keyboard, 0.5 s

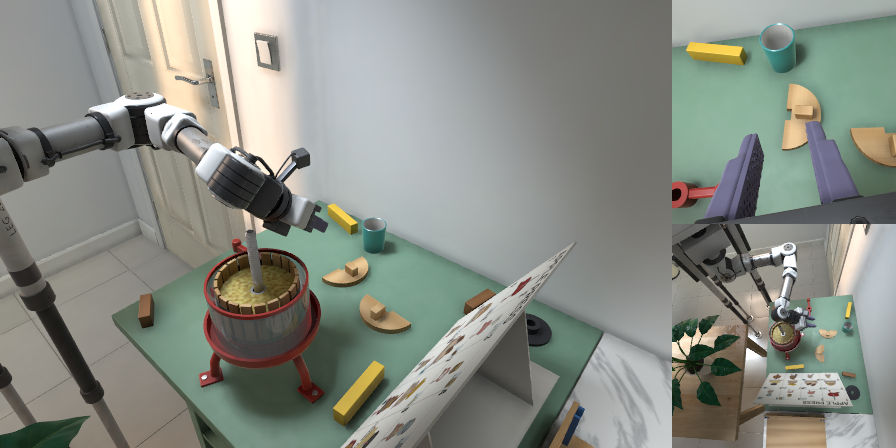R -55 458 697, 43 70 57, 81 -2 -59, 33. Base. Camera 646, -1 55 83, 100 2 0

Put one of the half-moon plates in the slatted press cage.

> d42 f42 w22 k1 q35 j1 z8
